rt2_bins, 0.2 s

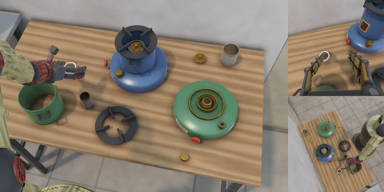R 617 308 128, 66 -4 -75, -8 -100 -2, 88. Camera 54 -287 1151, 45 22 -86, 37 -93 -5

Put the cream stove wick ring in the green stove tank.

0 143 153 116 126 136 141 84
